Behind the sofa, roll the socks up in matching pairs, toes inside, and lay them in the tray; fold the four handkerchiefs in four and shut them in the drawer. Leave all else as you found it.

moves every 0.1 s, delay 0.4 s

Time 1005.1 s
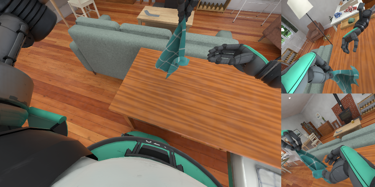C561 R565563322408526528529500596023t515528625i521566625m504566625r487567622l473568609e626543204 L535540344508600499404507473000t514460625i521449626m504449626r487453621l473451610e433523315 E515554

hold
hold
hold
hold
hold
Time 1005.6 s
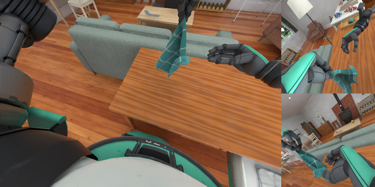C561 R565563322408526528529500596023t515528625i521566625m504566625r487567622l473568609e626543204 L535540344508600499404507473000t514460625i521449626m504449626r487453621l473451610e433523315 E515554

hold
hold
hold
hold
R497508505500496502500t500495500i500505500m500505500r500505500l500505500
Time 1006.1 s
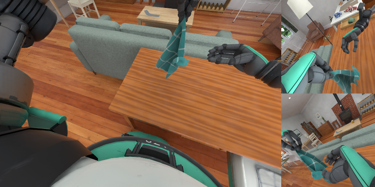C561 R565563322408526528529500596023t515528625i521566625m504566625r487567622l473568609e626543204 L535540344508600499404507473000t514460625i521449626m504449626r487453621l473451610e433523315 E515554

R494516510501492505500t500493500i500507500m500507500r500507500l500507500
R490518512501490506500
R488517510501490506500
R486514508501492505500
R485512506501494504500
